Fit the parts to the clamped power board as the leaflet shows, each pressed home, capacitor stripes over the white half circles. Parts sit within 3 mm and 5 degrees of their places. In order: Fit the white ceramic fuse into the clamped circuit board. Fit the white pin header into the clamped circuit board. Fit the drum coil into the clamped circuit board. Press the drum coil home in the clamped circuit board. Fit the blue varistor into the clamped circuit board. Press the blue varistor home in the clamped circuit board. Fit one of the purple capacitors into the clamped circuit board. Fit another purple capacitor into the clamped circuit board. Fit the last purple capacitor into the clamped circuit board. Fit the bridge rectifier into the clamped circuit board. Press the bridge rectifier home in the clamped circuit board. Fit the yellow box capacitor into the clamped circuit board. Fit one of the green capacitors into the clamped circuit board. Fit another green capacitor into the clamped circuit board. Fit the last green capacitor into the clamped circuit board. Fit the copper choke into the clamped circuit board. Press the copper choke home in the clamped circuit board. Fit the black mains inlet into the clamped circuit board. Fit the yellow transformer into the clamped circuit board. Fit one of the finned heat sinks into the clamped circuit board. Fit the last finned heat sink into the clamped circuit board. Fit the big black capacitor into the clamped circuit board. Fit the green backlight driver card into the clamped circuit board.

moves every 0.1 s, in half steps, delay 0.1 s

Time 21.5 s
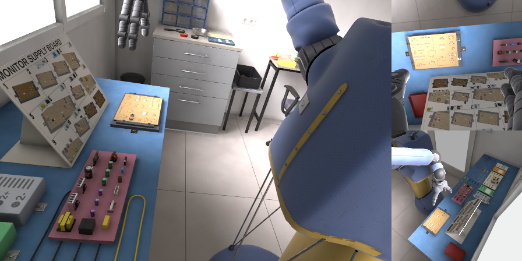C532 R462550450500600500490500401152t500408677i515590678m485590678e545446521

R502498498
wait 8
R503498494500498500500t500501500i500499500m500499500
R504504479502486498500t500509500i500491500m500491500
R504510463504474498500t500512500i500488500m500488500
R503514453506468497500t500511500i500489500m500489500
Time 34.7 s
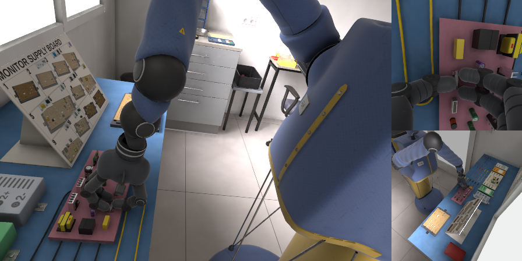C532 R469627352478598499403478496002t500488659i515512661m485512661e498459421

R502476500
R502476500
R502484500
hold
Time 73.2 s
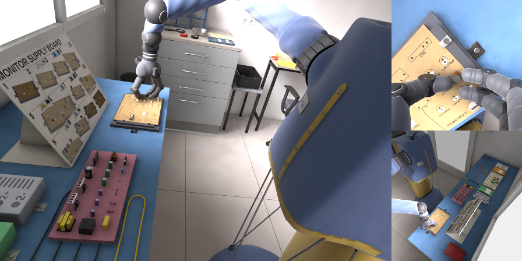C532 R464626500497600499569502572011t500482659i515516660m485515660e548504562

R502496498
R502494498
R502488498
R502484498
R502480498
R502480498t500504500i500496500m500496501
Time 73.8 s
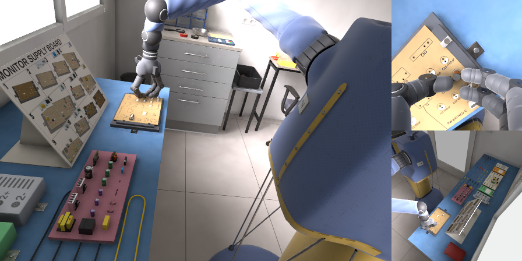C532 R464624500497600499569502572009t500483659i515515660m485515660e548503562

R500482502496500504500t500505500i500495500
R501488506491500509500t500505500i500495500m500495500
R501494510489500509500t500504500i500495500m500494500
R501498508489500509500t500504500i500495500e546542531
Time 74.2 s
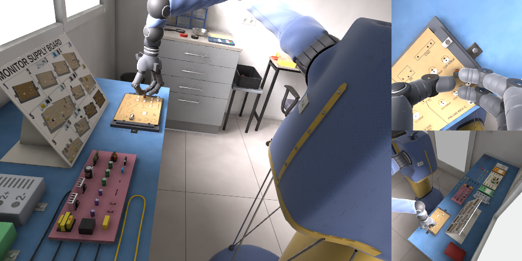C532 R464621501494600496569507572001t500488659i515511660m485512660e553504564

R498502504491500509500t500500499i500499499m500499499e539544528
R500502504495500507500t500502498i500497498m500498498e528538521
Rt500503498i500497498m500497498
R502498498i500497499
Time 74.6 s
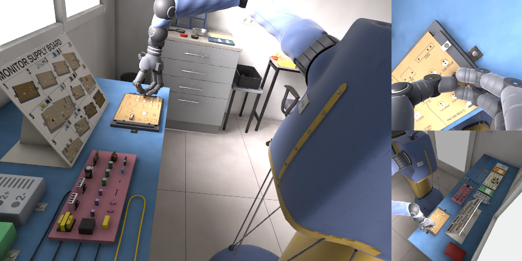C532 R464622502488599490568515572000t500490658i515508659m485508659e560512570

hold
Rt500501500i500500501m500500501
Rt500500501
hold
R500498496t500501500
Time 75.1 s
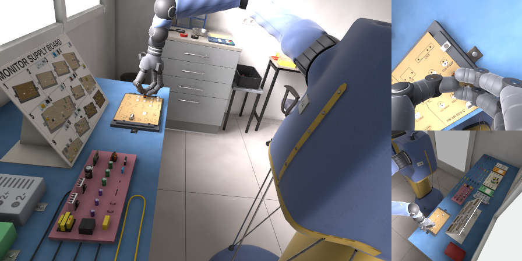C532 R464622502488599490568516572000t500492658i515507660m485506660e561512570

R495500492t500502499i500498499m500498499
R495500492
hold
R502500498t500500499i500499500m500499500
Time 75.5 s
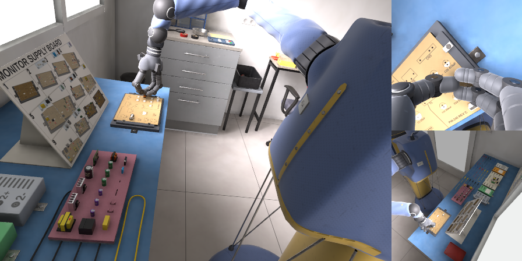C532 R463623502488599490568516572000t500492658i515506659m485506660e560512569

R502506498
R502510498t500501500
R502514498t500502500i500498499m500498499
R502514498
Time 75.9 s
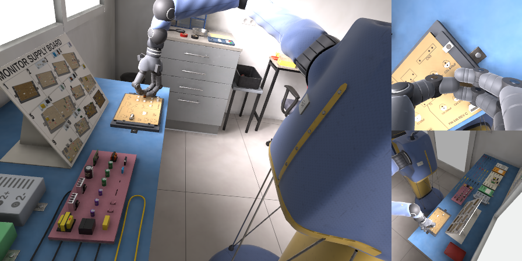C532 R463624501488599490568516572000t500493656i515506660m485506660e559512569

R504512500
R504504500
R504492500
R504488500
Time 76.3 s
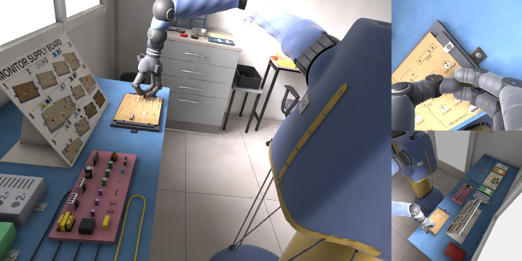C532 R463624501488599490568516572000t500493656i515505659m485505659e559513569

hold
Rt500499501i500499500m500499500
Ri500499500m500499500
Ri500500499m500500499
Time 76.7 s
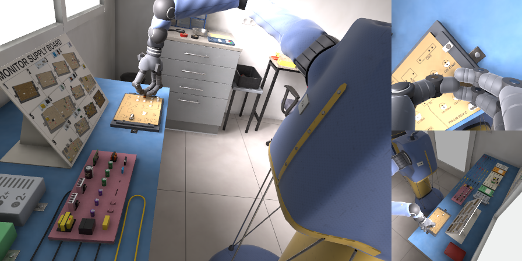C532 R463623502488599490568516572000t500493657i515506660m485506660e560513570

R502496498i500500499m500500499
R502488498
R502472498498500500500i500499500m500499500
R501458494
R502446486
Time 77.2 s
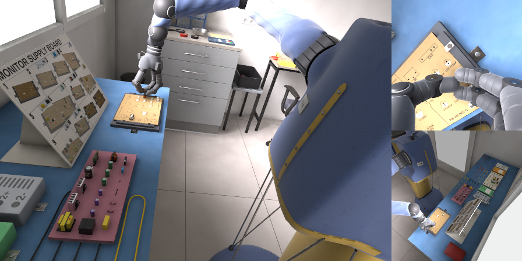C532 R463620501488599489568516571000t500492657i515506660m485506660e560512570

R501450474e493476491
R500470460e483478488
R502490462
R504498477
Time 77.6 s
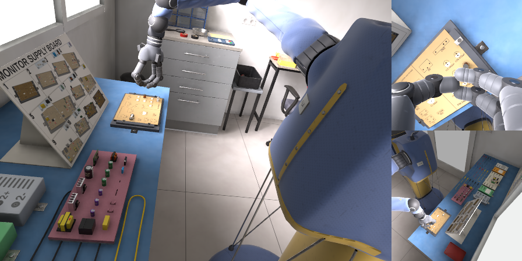C532 R463612497488599489568517571000t500492657i515506660m485506660e559507568

R503498494
hold
hold
hold
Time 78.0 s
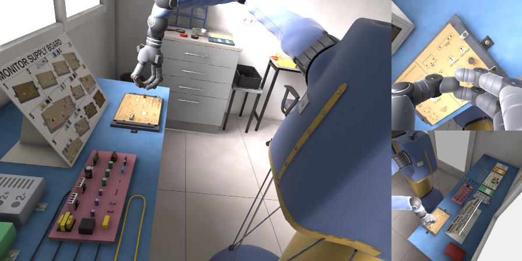C532 R463612494488599489568516571000t500492657i515506660m485506660e558507567

Rt500498503i500502502m500502502
Rt500486512i500516512m500516512
Rt500455523i500541522m500541522
Rt500430519i500565518m500565518
Rt500436508i500558509m500558509
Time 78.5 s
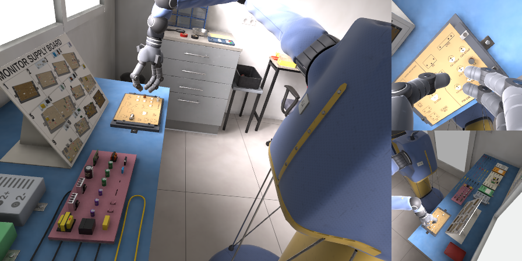C532 R463612494488599489568516571042t500467676i515531678m485531678e558507567

Rt500456497i500541499m500541499
Ri500521496m500521496
Rt500491497i500515496m500515496
hold
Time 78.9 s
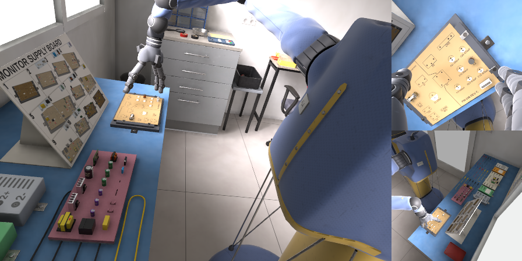C532 R463612494488599489568516571150t500411678i515583680m485583680e558507567

R501494492500502500500t500506499i500496498m500497498
R502486478502506500500t500512499i500489499m500490499
R502482466502508500500t500512500m500489500
R502486460500510498500t500511500i500489500m500489500
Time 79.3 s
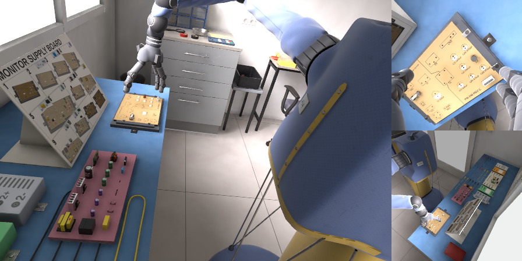C532 R463610491488599490570516570139t500418677i515579678m485580678e557506567

R504492459500510498500t500508500i500488500m500489500
R504494459500510498500t500506500i500488500m500489500
R503496457500512498500t500505500i500488500m500489500e474486483
R503498457500512498500t500506500i500488500m500489500
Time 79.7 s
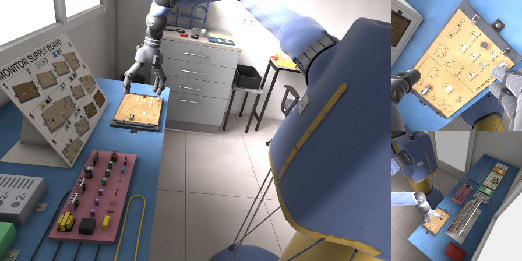C532 R463609483488599491576515564117t500428677i515566678m485568678e551504563

R503496455500512500500t500507500i500488500m500489500
R501496456500512500500t500508500i500488500m500489500
R501498458500514498500t500509500i500488500m500489500
R501498458500514498500t500509500i500488500m500489500
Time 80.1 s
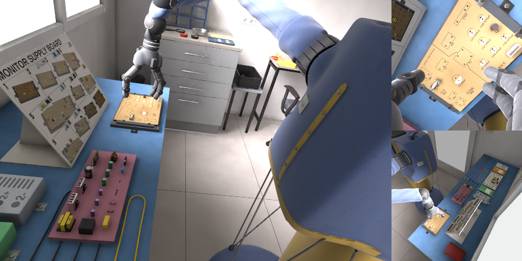C532 R464609474488599492581514556095t500436677i515552678m485555678e545501559

R503496457500514498500t500509500i500488500m500488500
R503496457500514498500t500509500i500488500m500488500
R503498457500514498500t500509500i500488500m500488500e471488477
R501498458502514498500t500511500i500488500m500488500
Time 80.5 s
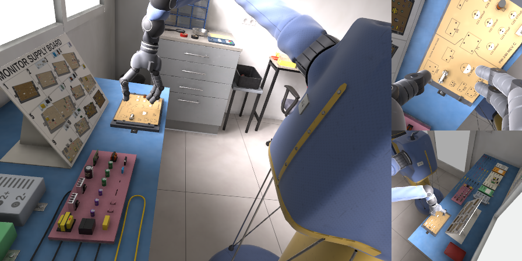C532 R464609465489599493587513547071t500447677i515538678m485541678e538499554

R501496458502516498500t500511500i500488500m500487500
R503496457500516498500t500512500i500488500m500487500
R503496457500516498500t500512500i500488500m500487500
R503496457500516498500t500513500i500488500m500487500
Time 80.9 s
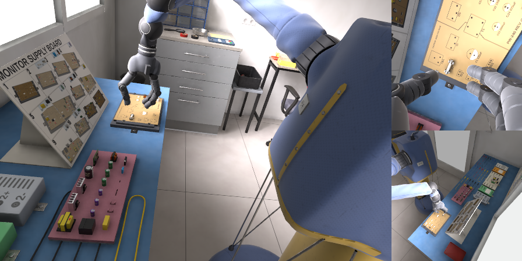C532 R464609457490599495593511536043t500460677i515524678m485527679e531496548

R501498458500516498500t500513500i500494500m500488500
R501498458500516498500t500513500i500494500m500494500
R503498457500516498500t500513500i500496500m500495500e471492471
R503498457500516498500t500507499i500499499m500498499
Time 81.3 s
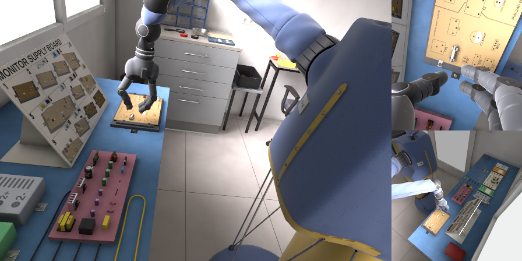C532 R464609448491600496596509525017t500475677i515515678m485515679e523495542

R503496457500516498500i500496499m500495499
R503498457500518498500t500503500i500499500m500499500
R503496457500518498500t500502500i500499500m500499500
R501496458500516496500t500505499i500498499m500498499
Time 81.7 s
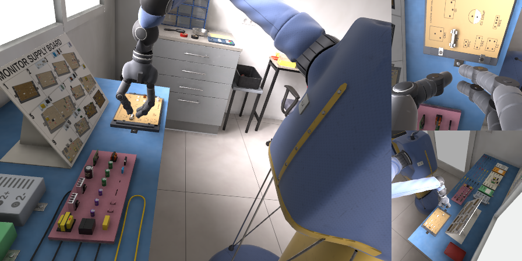C532 R465609439493600497599508512008t500482677i515513678m485512678e517493535

R501496458500516496500t500502500i500501500m500501500
R503498457502518498500t500502500i500499500m500499500e472496467
R503498457502518498500t500503499i500497499m500498499e474494467
R503498457500516498500t500501500i500501500m500501500e474500467
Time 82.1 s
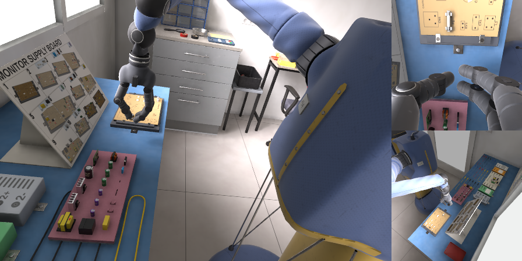C532 R465609431495600499600505499005t500485676i515512678m485511678e510492527

R501498458500516498500e475502471
R501498458500516498500i500502501e477500472
R503498457500516498500
R503496457500516498500
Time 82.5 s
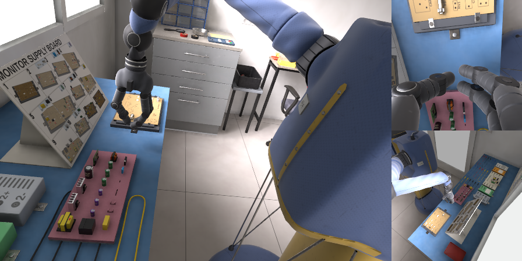C532 R465609422496600499599503487004t500485676i515513678m485512678e505490519

R501496458500516498500
R501498458500516498500e480494464
R503498457500516498500e485474457
R503496457500516498500e487472455
